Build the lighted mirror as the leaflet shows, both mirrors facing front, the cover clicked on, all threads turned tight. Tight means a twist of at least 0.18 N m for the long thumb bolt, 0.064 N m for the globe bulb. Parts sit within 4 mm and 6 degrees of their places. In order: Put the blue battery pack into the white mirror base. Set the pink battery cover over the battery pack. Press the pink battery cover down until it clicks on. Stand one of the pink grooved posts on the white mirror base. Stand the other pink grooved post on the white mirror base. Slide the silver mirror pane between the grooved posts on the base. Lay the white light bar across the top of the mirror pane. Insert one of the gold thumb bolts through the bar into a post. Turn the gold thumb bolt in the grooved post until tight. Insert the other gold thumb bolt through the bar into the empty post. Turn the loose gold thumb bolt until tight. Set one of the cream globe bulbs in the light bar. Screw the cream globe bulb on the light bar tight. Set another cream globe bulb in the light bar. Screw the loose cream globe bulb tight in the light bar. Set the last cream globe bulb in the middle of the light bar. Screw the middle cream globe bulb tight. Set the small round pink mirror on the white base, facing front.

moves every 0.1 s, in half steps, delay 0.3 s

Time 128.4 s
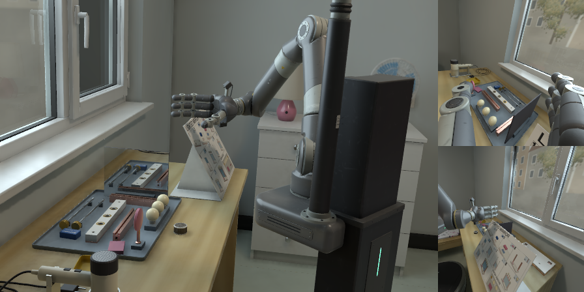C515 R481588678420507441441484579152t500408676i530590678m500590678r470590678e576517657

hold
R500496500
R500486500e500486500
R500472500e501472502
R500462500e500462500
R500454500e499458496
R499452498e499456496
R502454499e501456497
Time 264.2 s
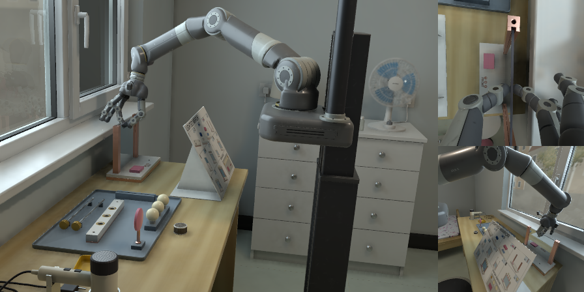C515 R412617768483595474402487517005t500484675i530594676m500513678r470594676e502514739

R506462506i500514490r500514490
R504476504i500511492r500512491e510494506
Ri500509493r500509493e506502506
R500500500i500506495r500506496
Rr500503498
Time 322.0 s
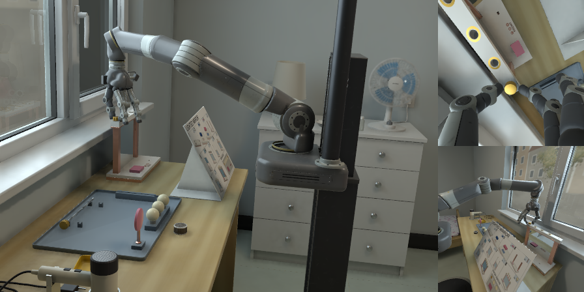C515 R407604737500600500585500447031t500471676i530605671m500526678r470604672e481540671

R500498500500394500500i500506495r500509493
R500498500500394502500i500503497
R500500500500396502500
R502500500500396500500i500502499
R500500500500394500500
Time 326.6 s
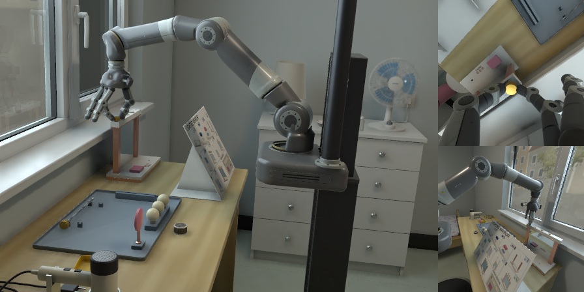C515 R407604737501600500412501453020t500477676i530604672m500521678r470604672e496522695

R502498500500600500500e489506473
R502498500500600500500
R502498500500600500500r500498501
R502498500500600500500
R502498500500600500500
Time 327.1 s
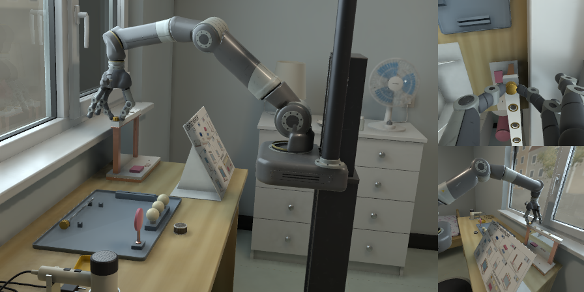C515 R407604737500600499411501546020t500478676i530595676m500521678r470596676e493524689

R502498500500598500500
R502498500500600500500
R502498500500600500500
R502498500500600500500
R504498500500598500500
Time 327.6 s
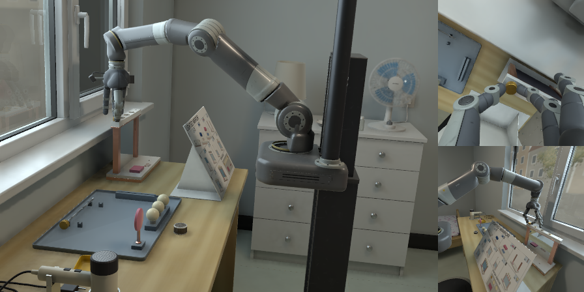C515 R407604737500600500487500599020t500478676i530595676m500521678r470595676e490526684

R504498500500600500500
R502498498500600500500e483520475
R502498498498600500500
R502498498498600500500
R502498498500600500500
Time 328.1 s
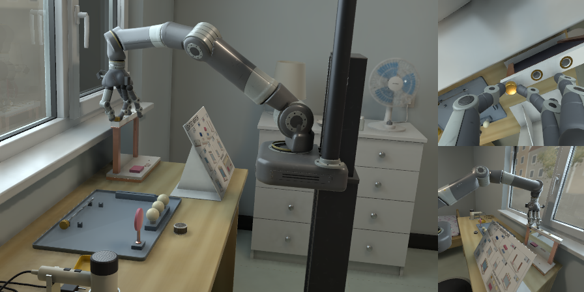C515 R407604737499600500574500567020t500477676i530595676m500520678r470595676e487530678

R502498498500598500500
R502498498500598500500
R502498498500600500500e481534479
R500498498500600500500
R500498498500600500500
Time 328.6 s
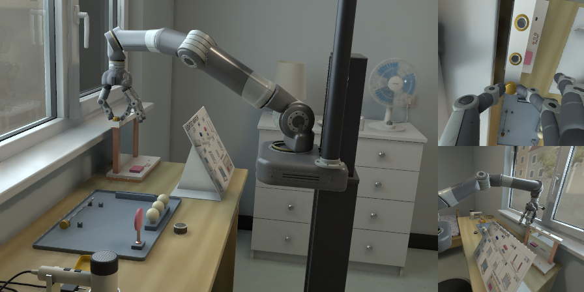C515 R407604737499600500597501477020t500477676i530595676m500520678r470595676e483536672

R500498498500596500500
R500498500500580500500e484532491
R500498500500558500500e482538493
R500498500500532500500
hold
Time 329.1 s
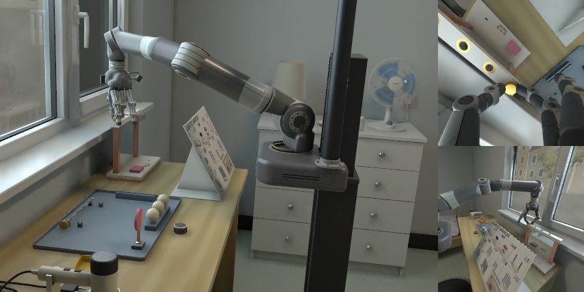C515 R407604737500600501539501408020t500477676i530595676m500520678r470595676e478546668

hold
Rt500508498m500489496e496508500
Rt500503499m500496499
R500498500500498500500t500499500m500501500e496512500
R500498500500494500500t500498500m500502500e496512500
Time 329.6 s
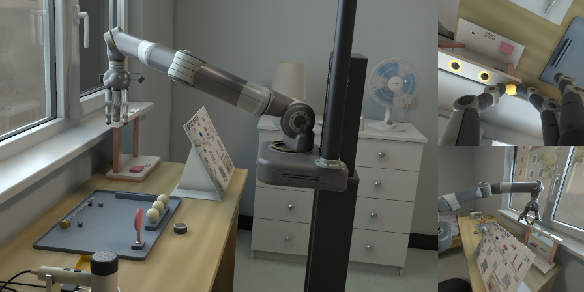C515 R407604737500600501519501402020t500477676i530595676m500520678r470595676e476550667

R500498500500476500500t500497500m500503500
R502500500500454500500t500496500m500504500
R502500500500426500500t500496500i500513493m500504500r500514493
R500500500500404500500i500517491r500520489
R500498500500396500500i500520487r500519488
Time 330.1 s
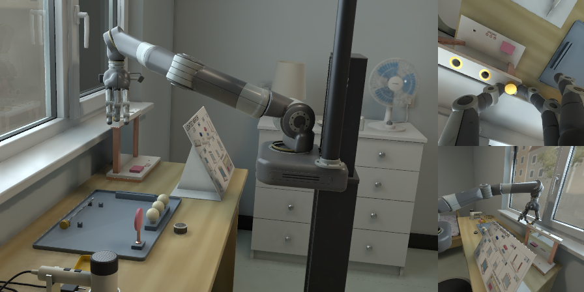C515 R407603737500600501533501405026t500474676i530595676m500523678r470595676e476550667

R500498500500394500500i500516489r500515490
R500500500500394500500i500513490r500511491
R500500500500394500500r500508493
R500498500500396500500i500504496r500505496
R500498500500396500500
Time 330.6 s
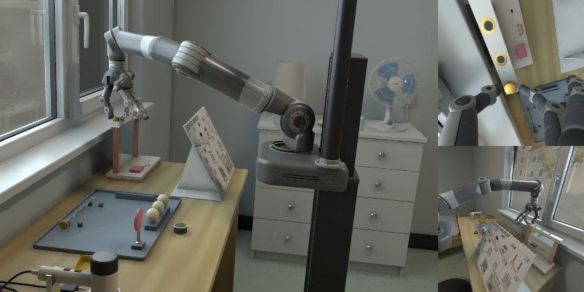C515 R407603737500600500595500470032t500471676i530618662m500527678r470618663e481539671

R500500500500394500500r500501499
R500500500500394500500i500501499
R500498500500396500500
R500498500500396500500
R500500500500396500500r500503497
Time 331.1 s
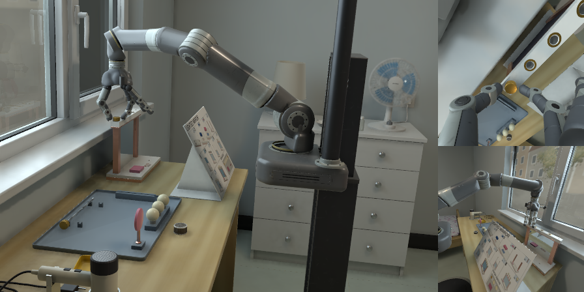C515 R407604737500600500575500566033t500470676i530624657m500527678r470623658e486531677

R500500500500394500500r500503497
R502500500500394500500r500503497e511486519
R502498500498396500500r500503497
R500500498498396500500r500503497
R500500502500396500500r500503497
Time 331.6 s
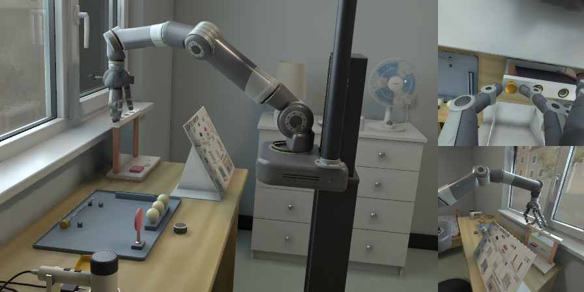C515 R407604737500600500483500598033t500470676i530624657m500527678r470619662e490526683

R500498500500394500500r500503497
R500500498500394500500r500504496
R500500500500396500500
R500500502500396500500r500506495
R500500502500394500500
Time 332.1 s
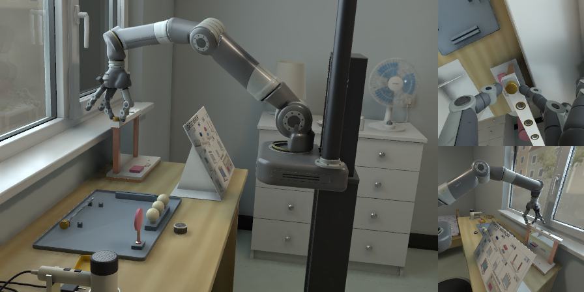C515 R407603737501600500407501537033t500470676i530624657m500527678r470616665e493523690

R500500500500394500500e507496514
R500498500500396500500r500505496
R500498500500396500500r500505496
R500500500500394500500r500505496
R502500500500398500500r500504496
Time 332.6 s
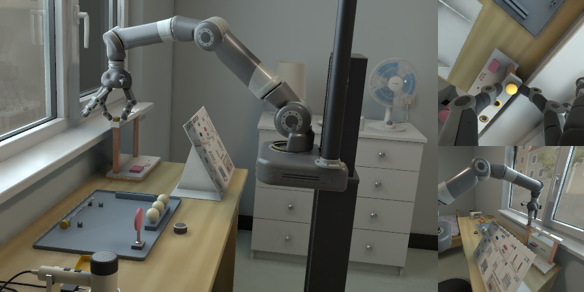C515 R407604737500600500420500440033t500470676i530624657m500527678r470618663e496522695

R500500500500418500500
R500500500500442500500
R500502500500470500500
hold
R500500500500500500500
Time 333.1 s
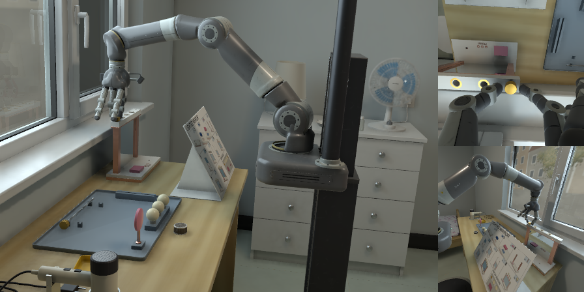C515 R407603737500600500497500400033t500470676i530624657m500527678r470624658e498521700

hold
Rt500505500m500495500
Rt500506500
Rt500506500m500495500
R500500500500502500500t500506500m500495500
Rt500503499i500500501m500495499r500499501
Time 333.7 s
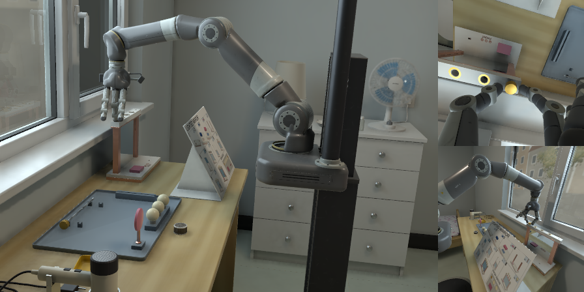C515 R407603737500600500506500400026t500473676i530624657m500523678r470624657e498521700

Rt500507497i500495504m500488495r500495505
R500500498500504500500t500511495i500493506m500481492r500493506
R500500500500522500500t500512495i500492506m500481492r500493506
R500498500500544500500t500513496i500492506m500481493r500492506
R500498500500568500500i500492506r500492506
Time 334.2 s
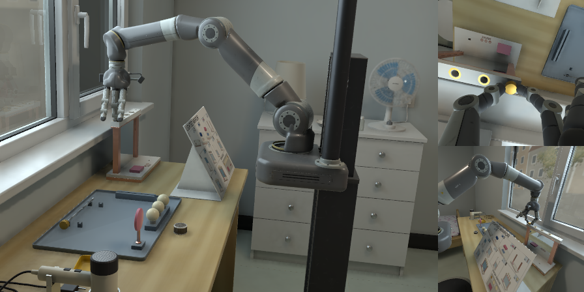C515 R407604737500600500504500400020t500477676i530620660m500520678r470621660e498521700

R500498500500588500500t500512496i500492505r500492506
R502498500500596500500i500492505r500492505
R500498500500598500500i500492505r500492505
R500498500500598500500i500492505e487506475
R502498500500598500500i500492505r500494503
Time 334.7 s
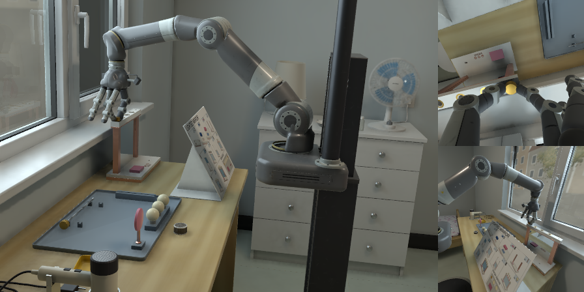C515 R407604737500600500440500420020t500477676i530608669m500520678r470609669e497522696

R502498500500596500500i500491504
R502498500500596500500i500494503r500496502
R502498500500596500500i500496502r500496502
R502498500500598500500
R502498500500598500500
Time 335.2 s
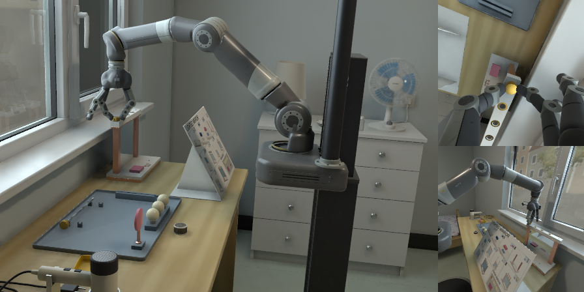C515 R407604737500600500400500502020t500478676i530596675m500521678r470600674e494523691

R502498500500596500500r500497501
R502498500500596500500
R502498500500598500500e487512475
R502498500500598500500
R502498500500594500500
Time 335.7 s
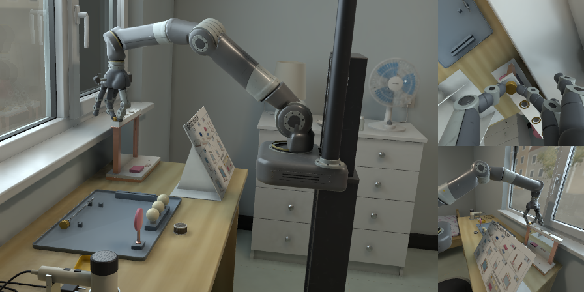C515 R407604737500600500443500582020t500478676i530595676m500521678r470596676e491525686

R502498500500576500500
R502498500500554500500
R502498498500528500500
R502498498500508500500
hold
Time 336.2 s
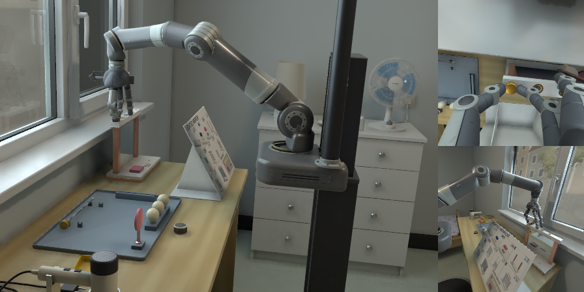C515 R407604737500600500517500599020t500477676i530595676m500521678r470595676e488528681

hold
R502498500500508500500t500515494m500475489
R502498500500526500500t500516494m500474489
R502498500500540500500t500517493m500473488
R502498498500544500500r500499500
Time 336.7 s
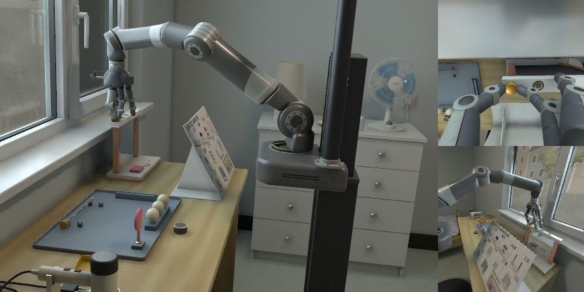C515 R407604737500600500524500597019t500478676i530595676m500521678r470595676e488528680

R502498498500544500500
R502498498500542500500
R502498498500542500500
R502498498500544500500
R502498498500544500500e491512488
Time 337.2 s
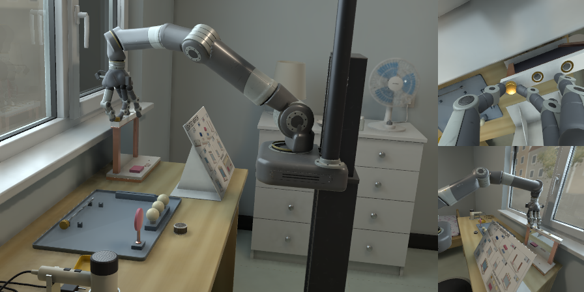C515 R407604737499600500560500580019t500478676i530595676m500520678r470594676e487530677

R502498498498544500500
R502498498498544500500
R502498498500542500500
R502498498500542500500
R502498498500544500500
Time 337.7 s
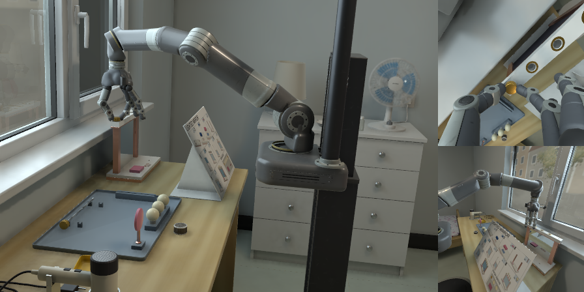C515 R407604737499600500588501548019t500478676i530595676m500520678r470594676e485533675

R502498498500544500500
R502498498500544500500
R502498498500544500500
R502498498500542500500
R502498498500542498500
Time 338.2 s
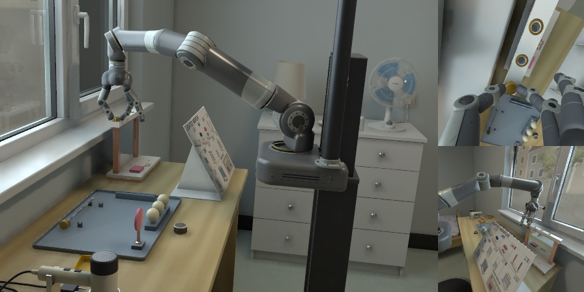C515 R407604737499600500600501508019t500478676i530595676m500520678r470594676e483536672

R500498500500544500500
R500498500500546500500e490518492
R502498500498544500500
R500498500500544500500
R502498500500544500500
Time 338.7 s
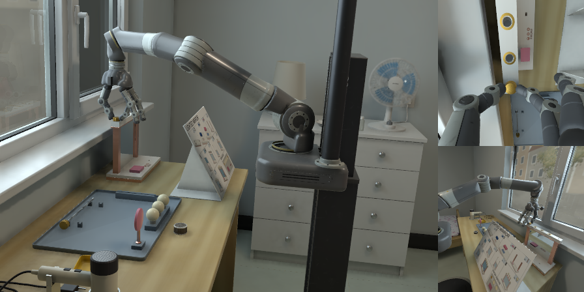C515 R407604737499600501594501466019t500478676i530595676m500520678r470594676e481540670

R500498498500544500500
R502498500500546500500
R504500502500546500500
R502500502500544500500
R502500500500544498500
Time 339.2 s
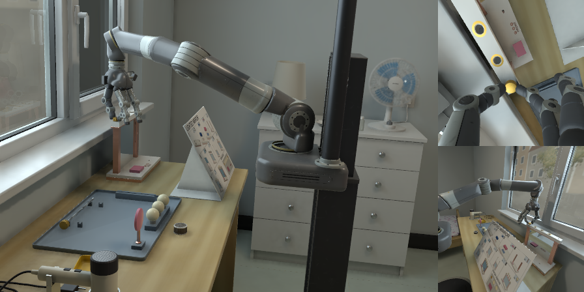C515 R407603736499600501572501431018t500478675i530595676m500519678r470594676e479544668

R504502502500546498500
R504504502498546500500t500516494m500478491
R500502500500482500500t500511496i500502499m500484494r500503499
Rt500505499i500505497m500492498r500506498
R498508502t500502500i500507496m500491497r500508497
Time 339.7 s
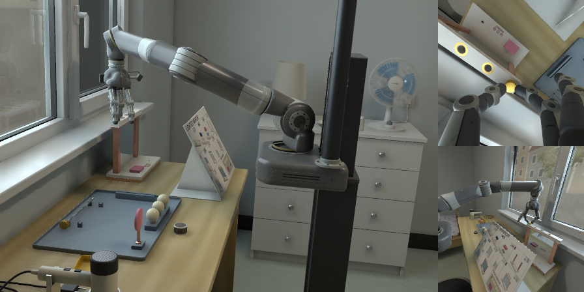C515 R407602736499600500537501407009t500482674i530595676m500514675r470594676e477547668

hold
Rt500503499i500504498m500489495r500503498
Rt500504499m500488495
Rt500502499i500503498m500490496r500503498
R500510504498496498500t500495501i500511494m500500499r500511493
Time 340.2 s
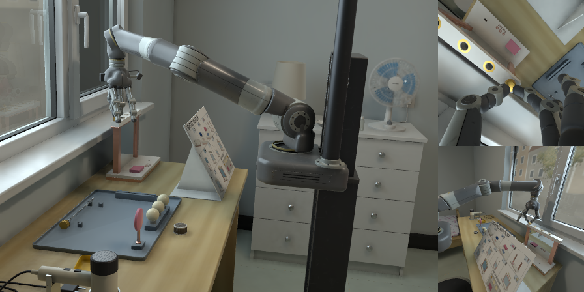C515 R407602736499600501551501414004t500486673i530602672m500513676r470602673e478545668

R500512506t500487503i500519487m500511502r500516489
R500514506t500484503i500518487m500515502r500516489
R500514506500486498500t500481504i500512490m500516503r500512491
R500508502500466500500t500485503i500506495r500507494
R500500500500442500500t500494502m500503501
R502500500500420500500t500500501r500502498
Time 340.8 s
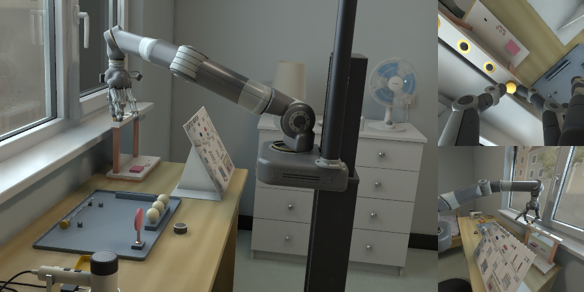C515 R407604737500600500555500417029t500473675i530622659m500526678r470621660e478546669

R500500502500408500500t500503500m500499500
R500498500500406500500
R500498498500416500500
R500500500500436500500m500499500
R500500500500460500500
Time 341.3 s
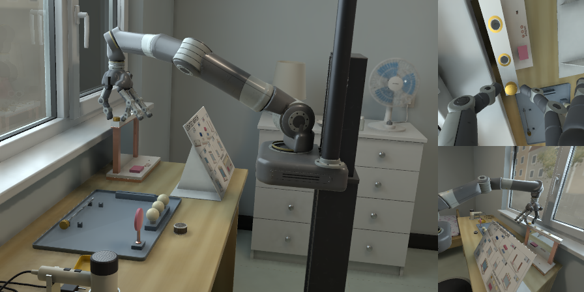C515 R407604737500600500597500477037t500469676i530625657m500529678r470624657e481538672

R500500500500484500500
hold
hold
hold
hold
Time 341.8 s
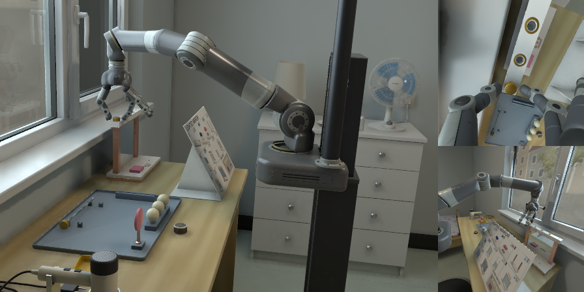C515 R407604737500600500599500510035t500469676i530625657m500528678r470624657e483536674

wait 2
Rt500506500m500494500
hold
Rt500506500m500494500
Rt500506500m500494500
Rt500504499i500499501m500495499
Rt500511496i500496504m500484494r500496504
Rt500518492i500493506m500473487r500493506
